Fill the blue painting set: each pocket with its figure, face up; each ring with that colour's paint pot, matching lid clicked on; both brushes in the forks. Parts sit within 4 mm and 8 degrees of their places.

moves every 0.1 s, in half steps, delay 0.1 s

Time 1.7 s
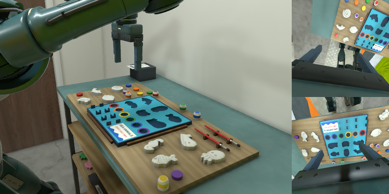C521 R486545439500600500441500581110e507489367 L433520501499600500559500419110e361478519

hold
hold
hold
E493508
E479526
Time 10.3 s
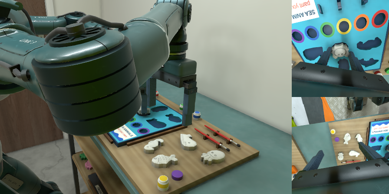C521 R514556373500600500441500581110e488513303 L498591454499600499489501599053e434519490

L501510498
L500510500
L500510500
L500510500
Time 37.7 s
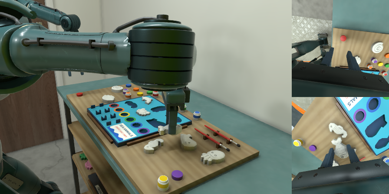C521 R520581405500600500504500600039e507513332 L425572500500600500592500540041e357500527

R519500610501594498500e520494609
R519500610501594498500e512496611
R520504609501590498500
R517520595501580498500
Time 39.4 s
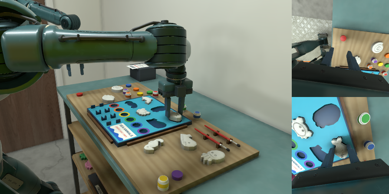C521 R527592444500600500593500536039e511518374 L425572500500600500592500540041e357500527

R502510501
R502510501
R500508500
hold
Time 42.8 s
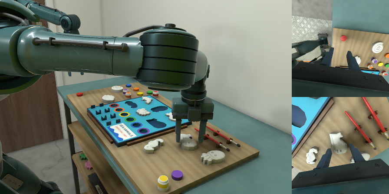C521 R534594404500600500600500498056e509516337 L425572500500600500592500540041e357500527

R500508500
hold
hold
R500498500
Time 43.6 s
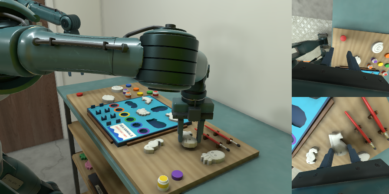C521 R534591404500600500600500498043e509516337 L425572500500600500592500540041e357500527

R463442548500470500500e507472528
R441468577500454500500e513484555
R429490593498446499500
R429502593500446500500
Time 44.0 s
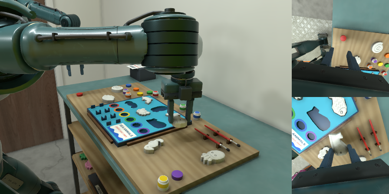C521 R525581416500600500597500523043e510511342 L425572500500600500592500540041e357500527

R439522580502452501500
R453538561502462501500
R473542533500478500500
R490534513
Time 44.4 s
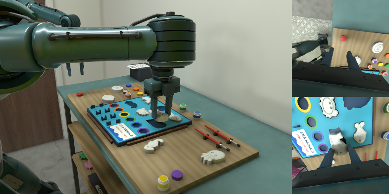C521 R513586431500600500585500552043e512513357 L425572500500600500592500540041e357500527

R499520502
hold
hold
R500500500
hold
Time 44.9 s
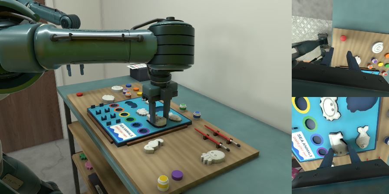C521 R513590432500600500585500553043e512515360 L425572500500600500592500540041e357500527

R500504500
R500508500
R500510500
R500510500
R500508500
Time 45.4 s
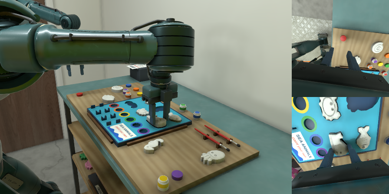C521 R513591432500600500585500553043e512516360 L425572500500600500592500540041e357500527

R500508500
R500510500
R500510500
hold
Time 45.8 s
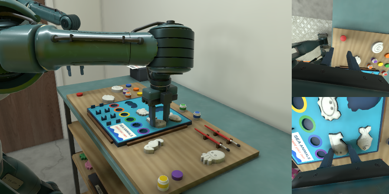C521 R513594432500600500585500553043e512517360 L425572500500600500592500540041e357500527

hold
R500502500500500500510
R500502500500500500508
hold
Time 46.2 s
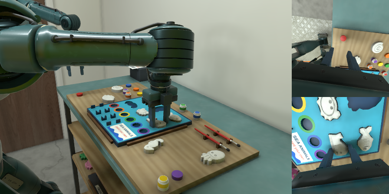C521 R513594432500600500585500553050e512517360 L425572500500600500592500540041e357500527

hold
R500498500
R500484500
R499466497500502500500
R496442479500518500500e499468471
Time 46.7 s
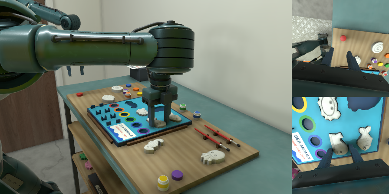C521 R513592432500600500585500553051e512517360 L425572500500600500592500540041e357500527

R492432455500538500491e496462449
R486452423500564500500e491474415
R480482399500586500500e484488396
R479504393499592502500
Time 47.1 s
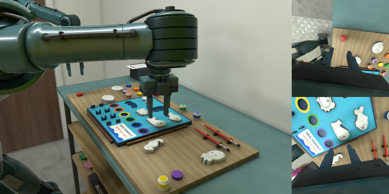C521 R511581420501600500598499521042e511511350 L425573500500600500592500540041e357500527

R481512404499584502500
R488522436499554502500
R493530470500526500500
R498522492
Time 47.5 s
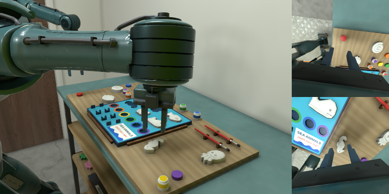C521 R507584403500600500596500472042e506512331 L425572500500600500592500540041e357500527

hold
hold
hold
R500510500
R500522500
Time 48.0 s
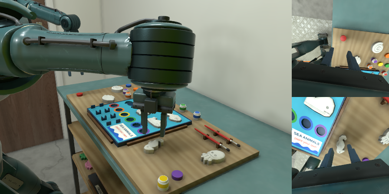C521 R507586403500600500595500470042e506513330 L425572500500600500592500540041e357500527

R500536500
R502542501
R500536500
R500520500500502500479
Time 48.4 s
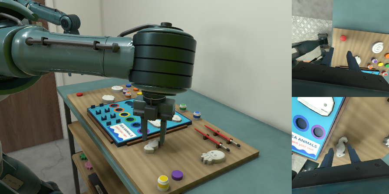C521 R507593403500600500596500470042e507516331 L425572500500600500592500540041e357500527

R500508500
hold
hold
R500498500
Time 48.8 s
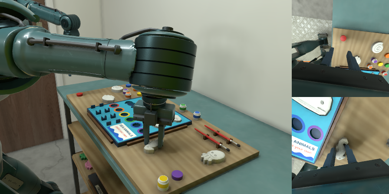C521 R507596403500600500595500470030e507517332 L425572500500600500592500540041e357500527

R500488500
R499470502
R496442510500508500500
R493426526500520500500e505468519
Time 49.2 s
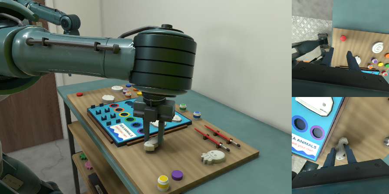C521 R507591403500600500595500469030e507516331 L425572500500600500592500540041e357500527

R485442563498546499500
R474472596497570501500
R468494614499584502500
R467498618502588501500
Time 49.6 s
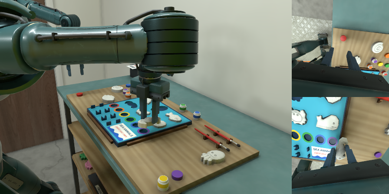C521 R503581418500600499577499436030e510511342 L425572500500600500592500540041e357500527

R467500618503588499500e505496618
R468500617501590498500e495496619
R468500617501590498500e484496622
R468500617500588500500e475502616
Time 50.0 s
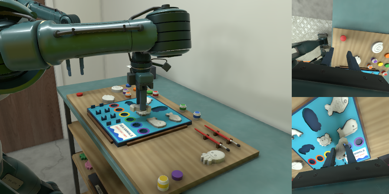C521 R496581443500600499523499403030e511510368 L425572500500600500592500540041e357500527

R468498617500588500500e467506611
R470502613501586498500
R473520598501574498500
R480538579503560499500
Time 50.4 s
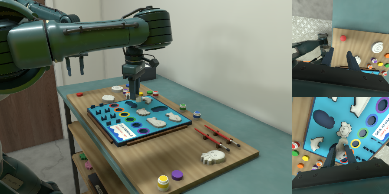C521 R490582467500600499462499408030e505511392 L425572500500600500592500540041e357500527

R489544545503536499500
R499536516501514498500
R502520501
hold
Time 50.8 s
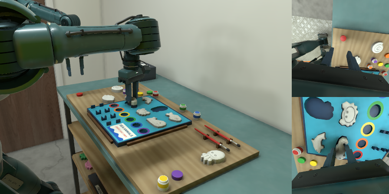C521 R488590475500600500442500418030e499517403 L425572500500600500592500540041e357500527

R500502500
hold
hold
R500504500
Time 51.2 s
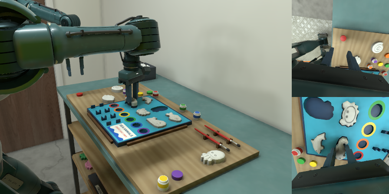C521 R488590475500600500442500418030e498517403 L425572500500600500592500540041e357500527

R500506500500502500500
R500510500
R500510500
R500510500
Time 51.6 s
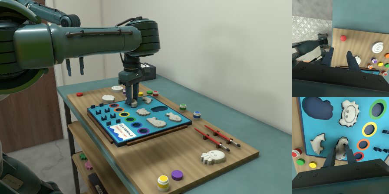C521 R488592475500600500442500419030e498518403 L425572500500600500592500540041e357500527

R500510500
R500510500
R500508500
R500506500
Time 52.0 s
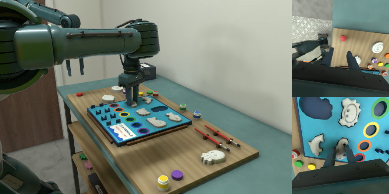C521 R488594475500600500442500419030e498519404 L425572500500600500592500540041e357500527

hold
hold
R500502500500500500510
R500502500500500500508
hold
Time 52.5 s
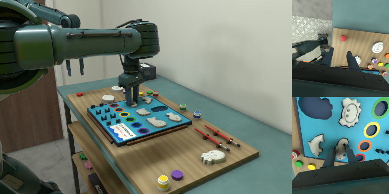C521 R488594475500600500442500419037e498519404 L425572500500600500592500540041e357500527

hold
R501492498
R500478500
R507456493500498500500
R515436479500494500500
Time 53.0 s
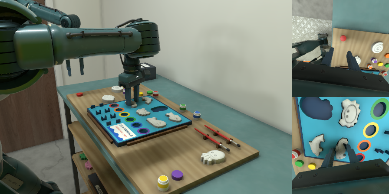C521 R488592475500600500442500419038e498518403 L425572500500600500592500540041e357500527

R533440454499488502516
R552466426499480502500
R569490406500476500500
R572498401500474500500
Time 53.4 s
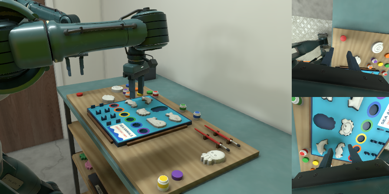C521 R494582466500600500449500414051e504512393 L425572500500600500592500540041e357500527

R571500400500472500500
R571500400500472500500
R571500400499474502500
R571500400497474501500e506494405
